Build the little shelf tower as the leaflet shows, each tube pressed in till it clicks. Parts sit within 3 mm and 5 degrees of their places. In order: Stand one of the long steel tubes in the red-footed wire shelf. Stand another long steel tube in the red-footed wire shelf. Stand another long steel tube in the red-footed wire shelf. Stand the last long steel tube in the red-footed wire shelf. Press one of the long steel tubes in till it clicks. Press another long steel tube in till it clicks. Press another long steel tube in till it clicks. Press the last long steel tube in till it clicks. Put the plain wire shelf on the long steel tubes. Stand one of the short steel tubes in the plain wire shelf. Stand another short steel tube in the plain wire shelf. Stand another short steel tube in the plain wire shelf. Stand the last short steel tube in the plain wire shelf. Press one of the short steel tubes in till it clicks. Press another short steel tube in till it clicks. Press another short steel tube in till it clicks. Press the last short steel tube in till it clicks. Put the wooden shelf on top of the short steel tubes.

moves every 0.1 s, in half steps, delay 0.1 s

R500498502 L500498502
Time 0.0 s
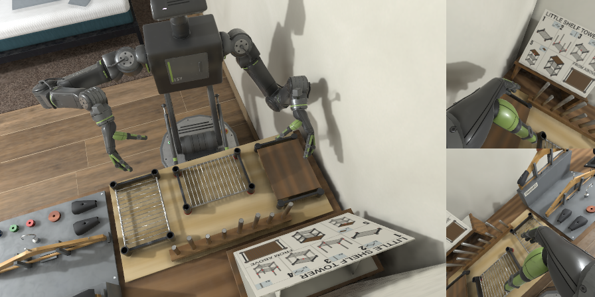C562 R426731366582555482456540419096t515488623i521606624m504606625r487607622l472604602e337728429 L563744378448558437418487556096t515512623i521394624m504394625r487393622l472396602e562781459

R500494502 L500494502
R500482502e500484500 L500482502e500484500
R500466502e500466502 L500468502e498468502
R500454500e500458500 L502456502e500458500
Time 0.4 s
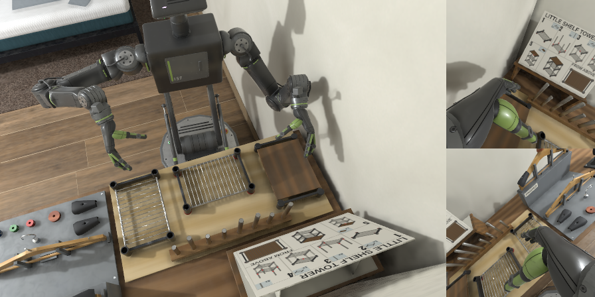C562 R426728366582555483456540420096t515488623i521606624m504606625r487607622l472604602e338726429 L562741378448558437418487556096t515512623i521394624m504394625r487393622l472396602e562779459

R500446502e503460493 L500448502e505452493
R500450502e503462493 L500450502e503454495
R500456502e502460498 L500454502e500458498
R502460502e500458502 L500458502e498460500
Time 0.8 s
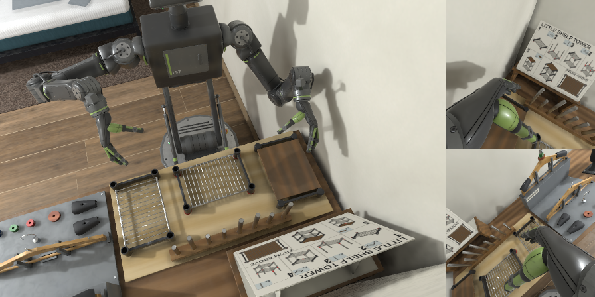C562 R426716366582555482456540420096t515488623i521606624m504606625r487607622l472604602e338715428 L563729378448558437418487556096t515512623i521394624m504394625r487393622l472396602e563767458

R500458502e498456502 L500458502e500460502
R500458502e498458502 L500460502e500460502
R501458504e500460500 L500458502e500460500
R501458504e500460502 L500460502e498462500
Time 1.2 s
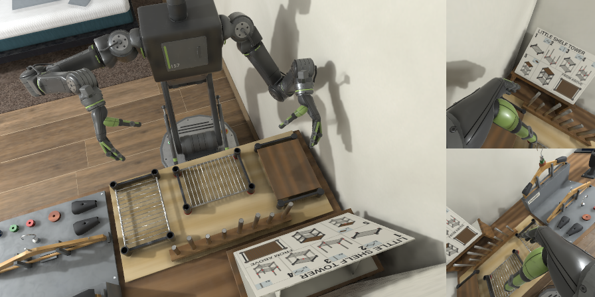C562 R426708366582555483456540420096t515488623i521606624m504606625r487607622l472604602e338708428 L563721378448558437418487556096t515512623i521394624m504394625r487393622l472396602e563760458

R500468502e497460507 L500470502e495468507
R500484502e496472509 L500484502e496482509
hold
hold
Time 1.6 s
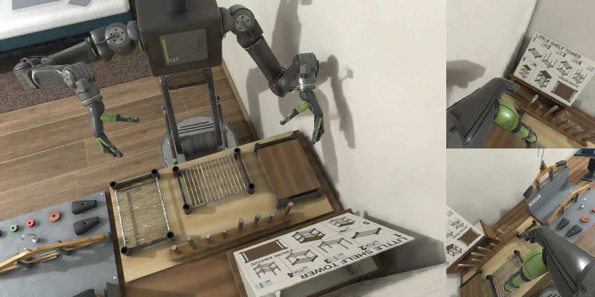C562 R426703366582555482456540419096t515488623i521606624m504606625r487607622l472604602e337700429 L563716378448558437418487556096t515512623i521394624m504394625r487393622l472396602e562753459

L501496504
hold
hold
Rm500497500
Ri498500500m500480498r500487501l500497502
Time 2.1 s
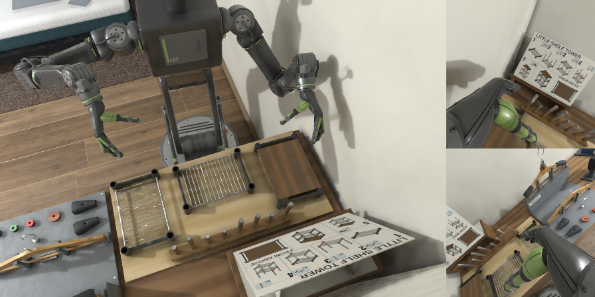C562 R426703366582555483456540420096t515488623i521606624m504606625r487607622l472604602e337700429 L563716378448558437418487556096t515512623i521394624m504394625r487393622l472396602e562753459

Ri496500500m501453483r500460494l502476507
Ri495500500m502444459r502439468l506444494
Rm502459454r503448451l507438465
Ri498500500m502483466r502474452l505460454
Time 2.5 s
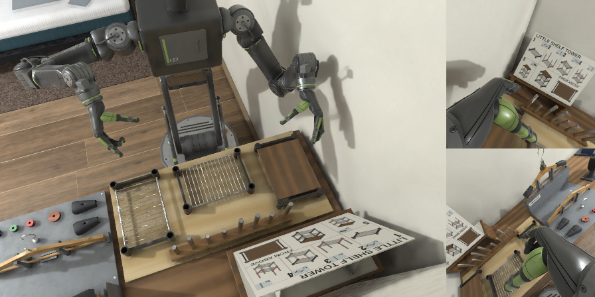C562 R426703366582555482456540420073t515488623i516605624m505547589r489546594l477549597e337700429 L563716378448558437418487556096t515512623i521394624m504394625r487393622l472396602e562753459

Rr501495473l502489463
Rr500500490l500500487
Rl501500497
Rr500500499l501500498 Lm500503500
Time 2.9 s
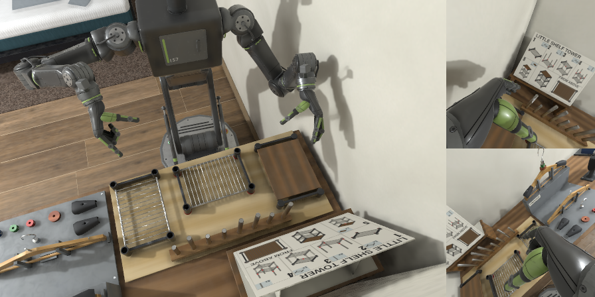C562 R426703366582555482456540420072t515488623i516605624m507543575r490540567l479538562e337700429 L563716378448558437418487556096t515512623i521394624m504394625r487393622l472396602e562753459

Rl501500498 Li498500500m500520498r500513502l500503502
Li496500500m500547483r501546492l502524507
Rl500501499 Li495500500m502556459r502561468l506556494
Lm502541454r502551450l507562465
Li498500500m502517466r501522455l504540454
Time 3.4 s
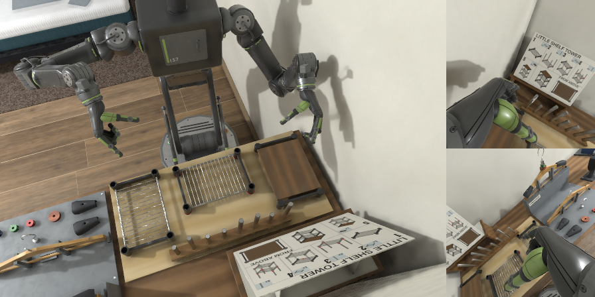C562 R426703366582555483456540420072t515488623i516605624m507543575r490540566l479538560e337700429 L563716378448558437418487556080t515512623i518394624m504440609r488437614l474422609e562753459

Lr501505474l502511463
Ll501500487
Lr501500496l500499496
R501496504500500498500 Ll500499498
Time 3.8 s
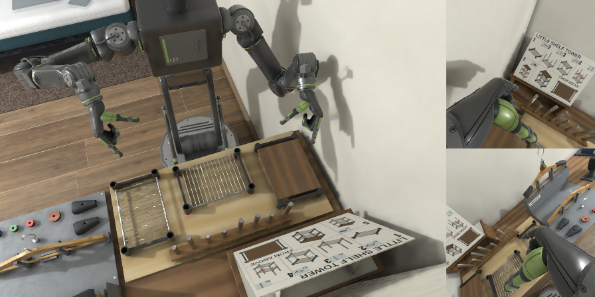C562 R426703366582555482456540420072t515488623i516605624m507543575r490540566l479539560e337700429 L563716378448558437418487556072t515512623i516395624m506457575r490460568l479462562e562753459

R507496505503500493500
R518494507507500484500
R528490507514500475500
R536484510518500466500e503504493
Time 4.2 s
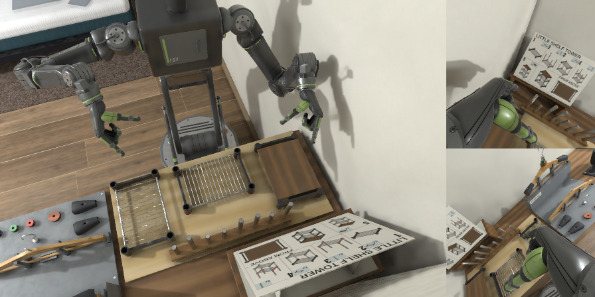C562 R428702367586548485460547421072t515488623i516605624m507543575r490540566l479539560e338701428 L563716378448558437418487556072t515512623i516395624m506457575r490460566l478461560e562753459

R545478510525500457500e504502491
R551468511531502448500e504506489
R551460511540504438500e504506491
R548450510548504430500e506504491
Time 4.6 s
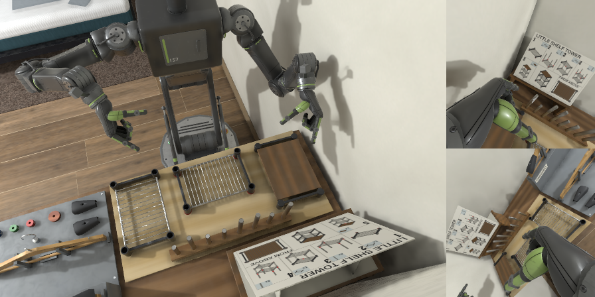C562 R439696369598518491480573435072t515488623i516605624m507543575r490540566l479539560e339702426 L563716378448558437418487556072t515512623i516395624m506457575r490460566l478461560e562753459

R545440504558506425500e508508486
R538432495565508421500e509508484
R527426483574508416500e509508484
R513424469582508412500e511506484
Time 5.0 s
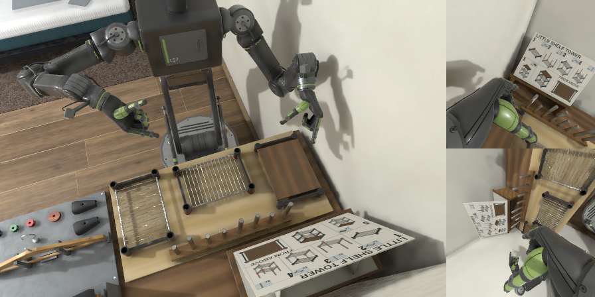C562 R448680368592467481529593477072t515488623i516605624m507543575r490540566l479539560e341703423 L563716378448558437418487556072t515512623i516395624m506457575r490460566l478461560e562753459

R498428454590510411500e511508484
R485436438597510409500e513512481
R474452423603508406500e515512479
R464470411607508404500e515510479
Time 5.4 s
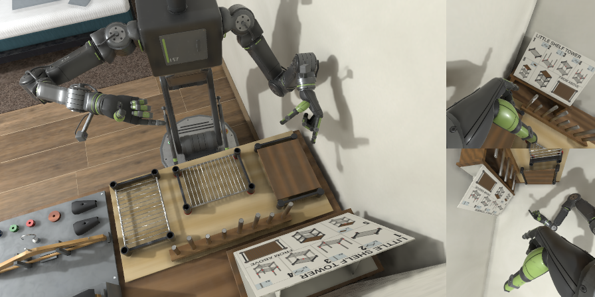C562 R446665354555444439582550528072t515488623i516605624m507543575r490540566l479539560e344705419 L563716378448558437418487556072t515512623i516395624m506457575r490460566l478461560e562753460

R456494404607508406500
R454516405607508406500
R457538406607510406500
R461558418602512411500
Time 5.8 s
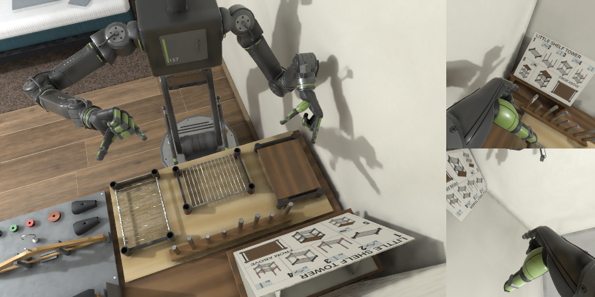C562 R435667330522487403587457526072t515488623i516605624m507543575r490540566l479539560e347707414 L563716378448558437418487556072t515512623i516395624m506457575r490460566l478461560e562753460

R469574428600514411500e520506476
R475588441597516416500e518502478
R482592456590520423500e517504481
R488598470587524428500e520504478
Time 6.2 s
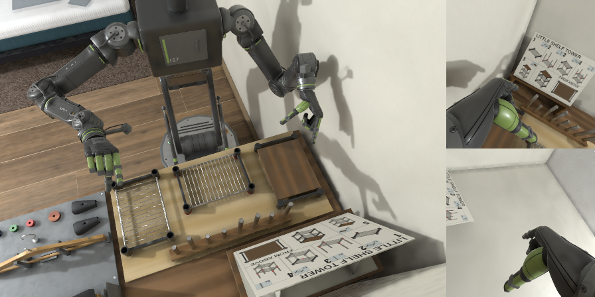C562 R429688315523547415540416465072t515488623i516605624m507543575r490540566l479539560e351708410 L563716378448558437418487556072t515512623i516395624m506457575r490460566l478461560e562753460

R495598485580526435500e519504480
R500594498575526444500e517504483
R501584508569526453500e517502483
R505576515562526460500e517500483
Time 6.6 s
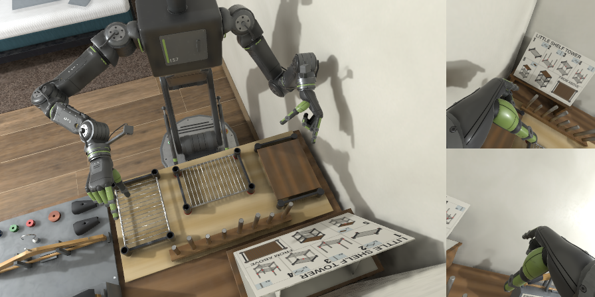C562 R428708313537574443498440420072t515488623i516605624m507543575r490540566l479539560e354708407 L563716378448558437418487556072t515512623i516395624m506457575r490460566l478461560e562753460

R506564519553524468500e514496485
R504554522544522476500e512498488
R504544522537518481500e510500490
R503532518530514486500e509500492
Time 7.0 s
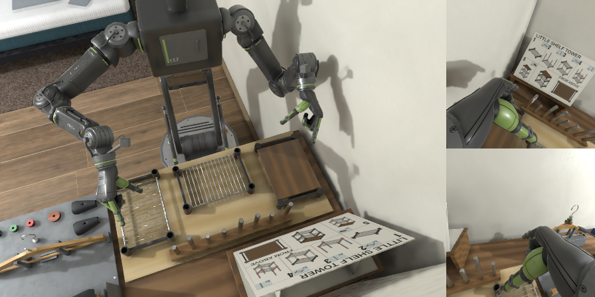C562 R430724318549581468471481406072t515488623i516605624m507543575r490540566l479539560e356708405 L563716378448558437418487556072t515512623i516395624m506457575r490460566l478461560e562753459

R502520514521510490500e509500492
R502510510511506496500e505500495
R501504506504502499500
hold
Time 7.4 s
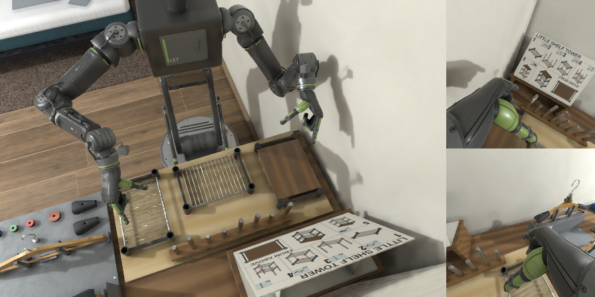C562 R431730321553582478462500408072t515488623i516605624m507543575r490540566l479539560e358708404 L563716378448558437418487556072t515512623i516395624m506457575r490460566l478461560e562753459

R500498502500500500500
hold
R500496502
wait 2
R501494504
hold
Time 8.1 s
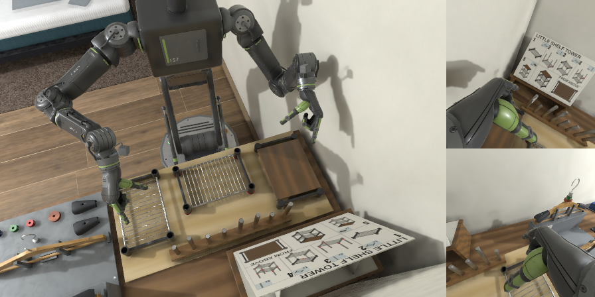C562 R431729321553582478462500408072t515488623i516605624m507543575r490540566l479539560e358708404 L563716378448558437418487556072t515512623i516395624m506457575r490460566l478461560e562753459

hold
hold
B501498503
B503491516
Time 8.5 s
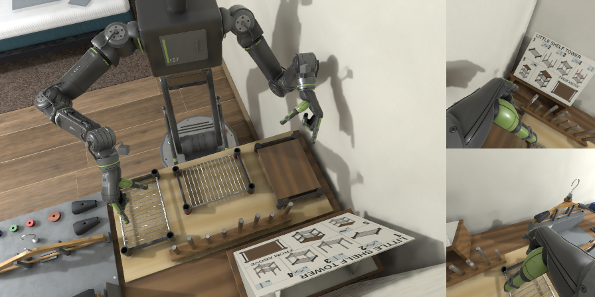C562 R431729321553582479462500407072t515488623i516605624m507543575r490540566l479539560e358708403 L563716378448558437418487556072t515512623i516395624m506457575r490460566l478461560e562753460

B508480534
R494500499 B511472547
B512469550
B510473543
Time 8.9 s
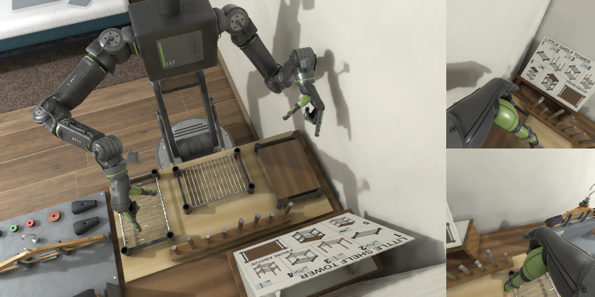C562 R442729311555582485474500403072t515488623i516605624m507543575r490540566l479539560e359708384 L566716385456558431412487545072t515512623i516395624m506457575r490460566l478461560e555753466

B507483528
hold
hold
hold
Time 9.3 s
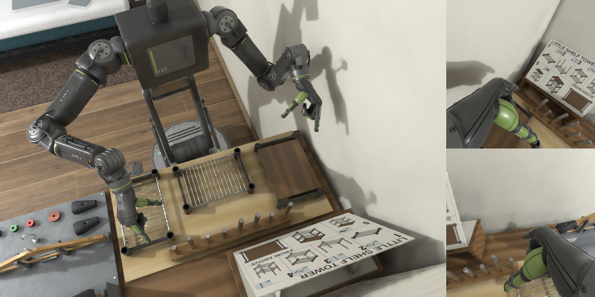C562 R446730307556582489479501402072t515488623i516605624m507543575r490540566l479539560e360708376 L566716387460558429410487541072t515512623i516395624m506457575r490460566l478461560e551754468

hold
hold
hold
hold
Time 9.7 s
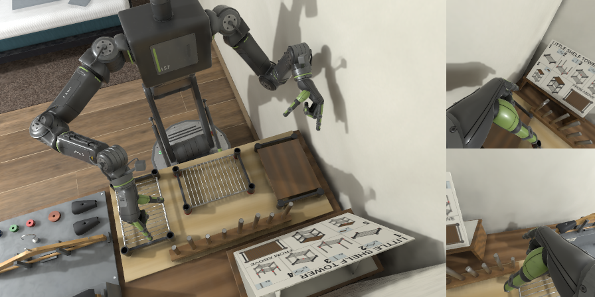C562 R447729308556582488479500402072t515488623i516605624m507543575r490540566l479539560e361708377 L567716388460558429410487541072t515512623i516395624m506457575r490460566l478461560e552753468

hold
hold
hold
R502500502t500509501i499491501
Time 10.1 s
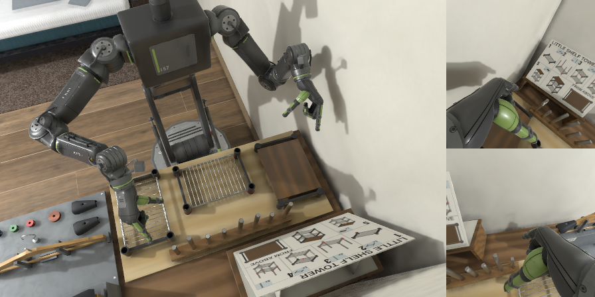C562 R447729308556582488479500402072t515488623i516605624m507543575r490540566l479539560e360708377 L567716388460558429410487541072t515512623i516395624m506457575r490460566l478461560e552753468

R504504497500502498500t500512501i499489501
R508508497499504496500t500513501i500487501
R509510496499504496500t500512500i500487500
R511512496497504496500t500513500i500487500
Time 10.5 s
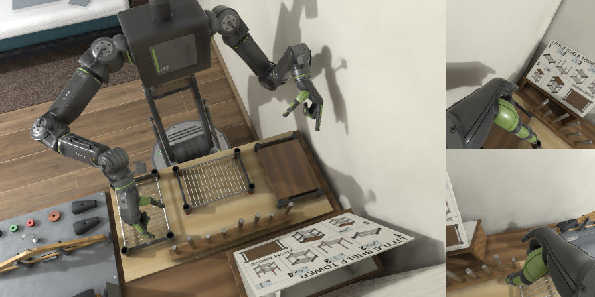C562 R448731308557581487477500403053t515500624i515593625m507543575r490540566l479539560e361709377 L567716388460558429410487541072t515512623i516395624m506457575r490460566l478461560e552753468

R513516494497502496500t500513500i500488500
R515518493499500496500t500512500i500487500
R517518491499500496500t500511500i500495500
R519520491i500495500
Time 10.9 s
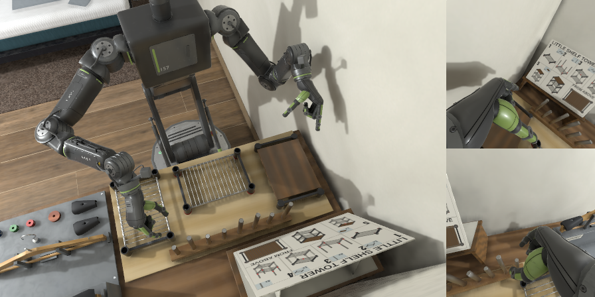C562 R452735305559579486476500403027t515517624i515575625m507543575r490540566l479539560e364712376 L567716388460558429410487541072t515512623i516395624m506457575r490460566l478461560e552753468

R519522493500498498500t500502500i500497500
R519520493497498496500t500502500
R517520493497498496500t500503499i500495499m500500499r500500499l500500499
R519520493500496498500t500499500i500499500r501500500
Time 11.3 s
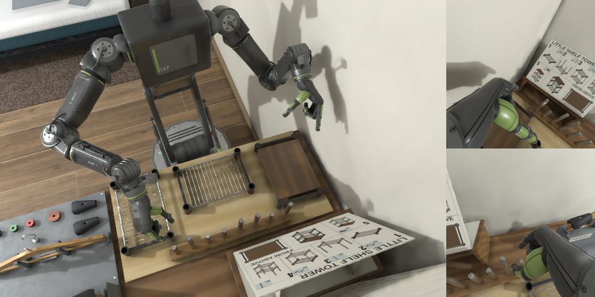C562 R457740303561578486478500403022t515521624i515572625m507543575r490540566l479539560e368715375 L567716388460558429410487541072t515512623i516395624m506457575r490460566l478461560e552753468

R517520493t500506499i500494499r500500499
R519520494500498498500t500499501i500501501r500500501
R517520495
R515518495l500500501
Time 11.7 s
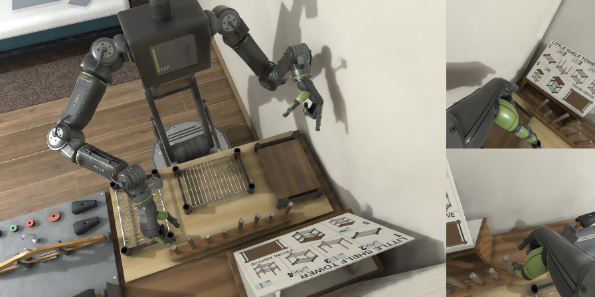C562 R461745302562577487480500402019t515523624i515570625m507543574r490540566l479539559e371717374 L567716388460558429410487541072t515512623i516395624m506457575r490460566l478461560e552753468

R512514498t500499500i500501500
R510512498
R510510500
R508506501
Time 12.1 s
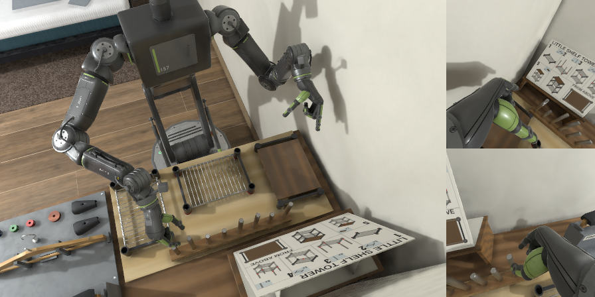C562 R464749301562577487480500402021t515521625i515572626m507543574r490540567l478539560e374720373 L567716388460558429410487541072t515512623i516395624m506457575r490460566l478461560e552753468

R504504501
hold
hold
hold
R504510501t500504499i500496499r500500499l500500499
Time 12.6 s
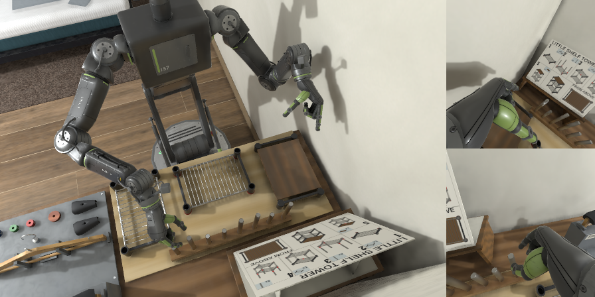C562 R464750301562577487479500402021t515521625i515572626m507543574r490540567l478539560e375720373 L567716388460558429410487541072t515512623i516395624m506457575r490460566l478461560e552753468

R510526500t501510498i501491498m500500499r500500498l501501498e510506498
R516532499t500504499i500496499m499500500r500500499l501500500
R518528497t501508499i501493499m500500498r500500498l500500499
R518526499t499496501i499504501m500500501r500500501l500500501
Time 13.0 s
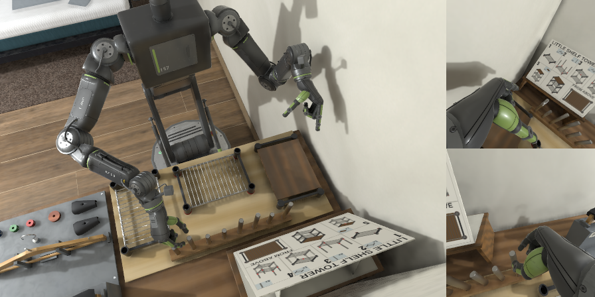C562 R467755300562577487479500402012t516528623i516566624m506543573r490540565l479539559e378722373 L567716388460558429410487541072t515512623i516395624m506457575r490460566l478461560e552754468

R518520499
R510512500t499495501
hold
hold
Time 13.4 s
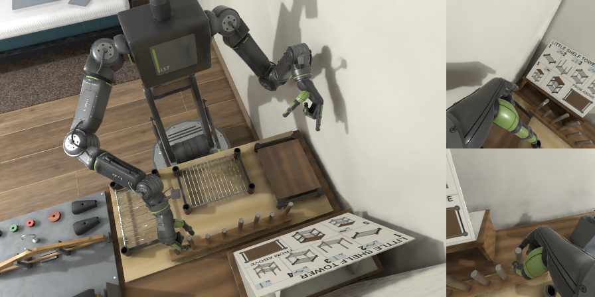C562 R470760300562577487480500402016t515525624i515569625m507543574r490540566l479539559e381724373 L567716388460558429410487541072t515512623i516395624m506457575r490460566l478461560e552754468

hold
hold
hold
R498498500
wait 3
Rt500505500i500496500 L493500485500504498500t500489501i499511501
L486504468501508496500t500488501
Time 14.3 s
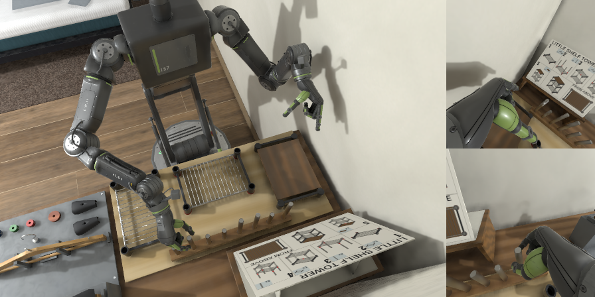C562 R470760300562577487479500402017t515524624i515569625m507543574r490540566l479539560e381724373 L567716388460558429410487541072t515512623i516395624m506457575r490460566l478461560e552754468

Rt500505500i500496500 L481506451503512495500t500487501i500513501
Rt500504500i500496500 L477508437503514493500t500488500i500513500
Rt500504500i500496500 L473510432501516492500t500487500i500513500
Rt500504500i500496500 L473512432501516492500t500488500i500512500
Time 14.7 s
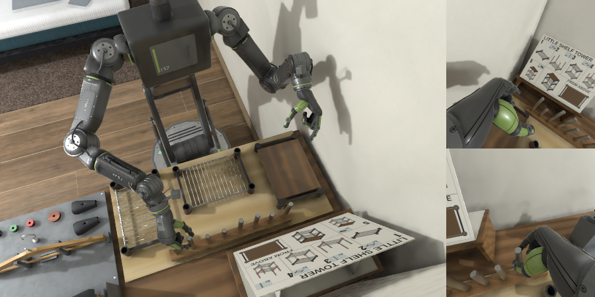C562 R470760300562577487479500402010t515530624i515565625m507543574r490540566l479539560e381724373 L563718377456561434413489548049t515498624i515410625m506457575r490460566l478461560e552752462

R498496502t500504500i501496500 L472512432503516491500t500488500i500512500
Rt500504500i501496500 L472514432503516493500t500489500i500505500
Rt500502499i500498499 L472516432503518493500i500505500
R498492502t501507498i501493498m500500498r500500498l500500499 L472518432503518491500t500498500i500503500
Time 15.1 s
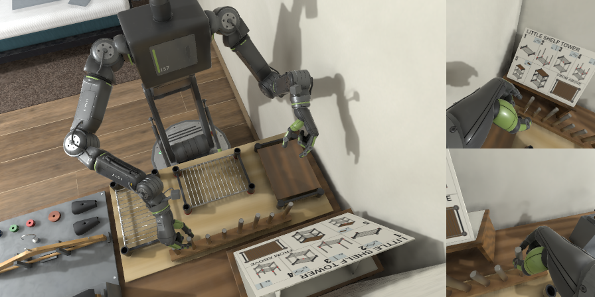C562 R470760299562577487479500402004t515533625i516562626m507543574r490540566l479539560e381724373 L557722360451565442420493560025t515481624i515424625m506457575r490460566l478461560e550748451

R498470502t501511496i501489496m500500497r500500497l500500497 L472520434501518492500t500502500i500501500
R499444504500498498500t501512496i502489496l501500497 L472524434501520492500t500496499i500506499m500500499r500500499l501500499
R497424515500494500500t501512496i502488496m500500497r500500497 L471526438503520491500t500500499i500501500r499500500
R492418532500490500500t501512496m500500497r500500497l501501498 L469530441503520491500t500493499i500506499r500500499
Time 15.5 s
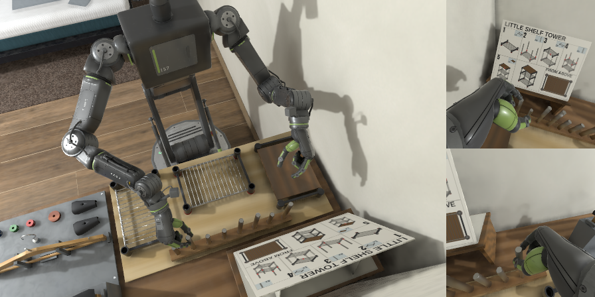C562 R470754300563577487480500402003t515534624i516560625m507543572r490540564l479539557e380722372 L552727346447569450429497570023t515480624i515427625m506457574r490460566l479461560e548745445

R485442562500478500500t501513496i502487496m500500497l500500498e451470509 L467536443503520491500t500501500i500499500m500499500r500500501
R477476587500468500500t501514496m500500497r500500497l500500498e433480522 L468540447503522491500t500495500i500505499r500500499
R473492598500466500500t501516495i502485495m500500497r500500497l500500498e428488531 L469544451503522491500t500502501i500498501r500500501
R474500602500464500500t502516495m500500497l500501498e431490535 L469548453501522492500m500500501
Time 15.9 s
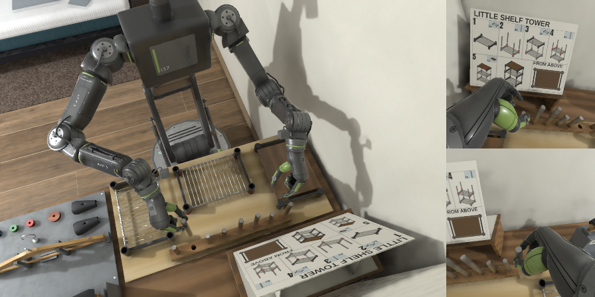C562 R466742315564577498498500400002t515535624i516560625m507544568r490540560l479540555e365715376 L544737332444574463443499582017t515476624i515431625m506456574r490460566l479461559e543739435

R476502604500462500500m500500497r500501497l500501498e435486536 L466548457501518494500
R476504604502462500500i503484494m500500497l500501498 L468546467501512496500e490482477
R476502604502462500500 L474538478502508498500t500501500e496488489
R478502604500462500500 L484524491
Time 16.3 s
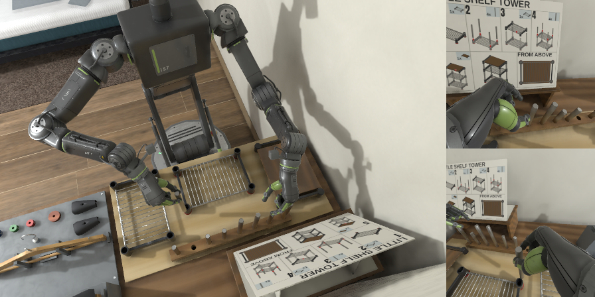C562 R460742337562577516525500403002t515535624i516560625m507544564r490541557l478541552e351712384 L537748323444577471454500589021t515478624i515428626m506457574r490460566l479461559e541736430

R478504605500462500500m500501499r499501499l500501499 L491512497498500500500
R478504604502462500500
R478506602502462500500 L501498504
R481504597500464500500r500502499
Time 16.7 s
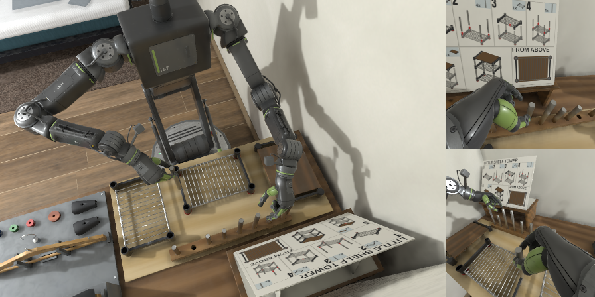C562 R454743360555577532551500414003t515535624i516560625m507545563r490542556l478542551e342707393 L536750321444577471454500589021t515478624i515428626m506457574r490460566l479461559e540737430

R484504580500470500500
R488502559502478500500
R496502533502488500500
hold
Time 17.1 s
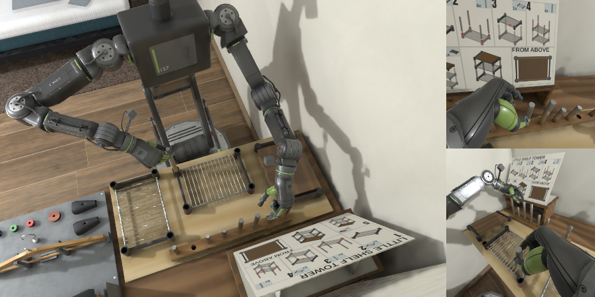C562 R450744375547577543567500426003t515535624i516560625m507545563r490543555l478542551e338705397 L535750322444577471454500589021t515478624i515428626m506457574r490460566l479461559e540737430

hold
hold
hold
hold
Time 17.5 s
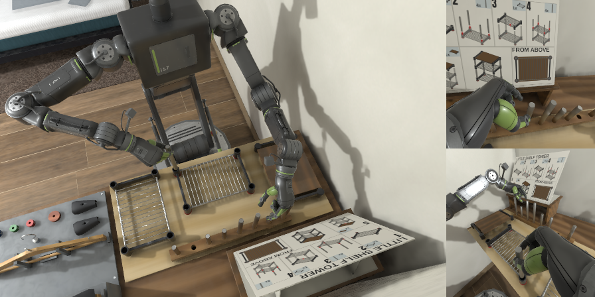C562 R450744376547577543567500426003t515535624i516560625m507545563r490543555l478542551e338705397 L535750321444577471454500589021t515478624i515428626m506457574r490460566l479461559e540737430

L501496506
R503498504
hold
hold
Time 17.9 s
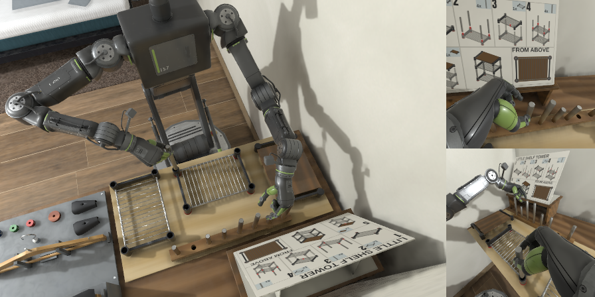C562 R450744376547577543567500426003t515535624i516560625m507545563r490543555l478542551e338705397 L535750322444577471454500589021t515478624i515428626m506457574r490460566l479461559e540737430

hold
Rl501499502 L501496504
hold
hold
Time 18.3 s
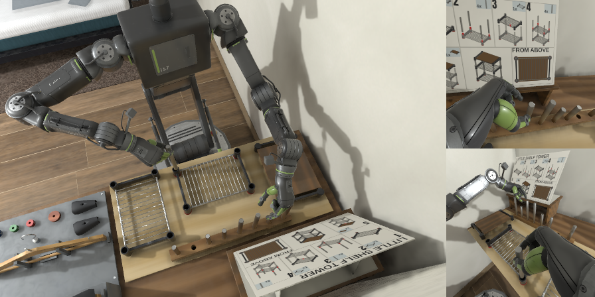C562 R450744376547577543567500426003t515535624i516560625m507545563r490543556l478541551e338705397 L535750322444577471454500589021t515478624i515428626m506457574r490460566l479461559e540737430

Rl501499501
hold
Rl501499501
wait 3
R501500504 L493506497t500496499i500504499r500500499
R501504504 L484514493t501491498i501509498m500500498r500500498l500500499
R500506502 L480520491t500496499i500504499m500500499r500500499l499500500
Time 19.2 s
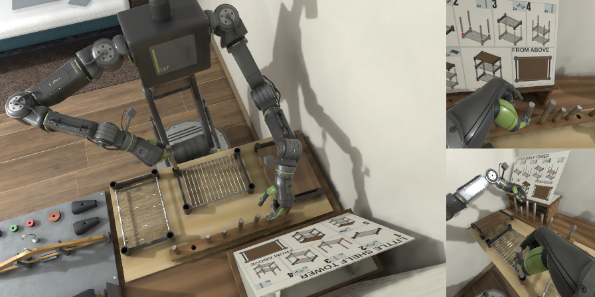C562 R450745376547577543567500426003t515535624i516560625m507545563r490543556l479540553e338705397 L534751321443577471454500589019t515477624i515430625m506457574r490460566l479461559e539737430

R500508502 L481522493t501492499i501508499m500500498r500500498l500500499
R500512502 L483520495t499504501i499496501m500500501r500500501l500500501
R501514504 L487516496t500498500i500503500m500500501r499500500l501500500
R501508504 L494510499t499505501i499495501r500500502l500500501
